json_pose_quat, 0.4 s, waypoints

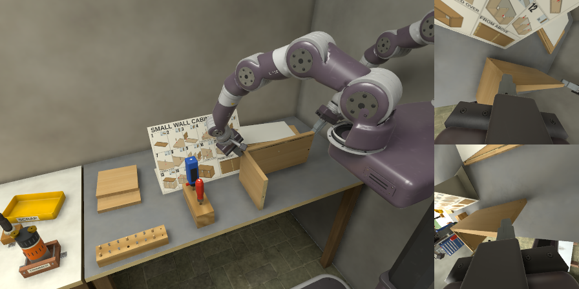R 501 -114 985, 10 52 -85, -20 -82 -53, 0. L 502 274 981, 19 -53 -83, 12 -83 55, 0. Base. Camera -307 698 1659, 76 -31 -57, -39 -92 -2
{"right": {"position": [0.501, -0.114, 0.985], "rotation": [0.277, -0.954, 0.111, -0.022], "gripper": 0.000}, "left": {"position": [0.502, 0.274, 0.981], "rotation": [0.283, 0.952, 0.087, 0.076], "gripper": 0.000}, "base": [0.000, 0.000, 0.000]}

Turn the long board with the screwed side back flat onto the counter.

{"right": {"position": [0.505, -0.111, 0.970], "rotation": [0.288, -0.950, 0.104, -0.057]}, "left": {"position": [0.505, 0.268, 0.967], "rotation": [0.296, 0.946, 0.076, 0.110]}}
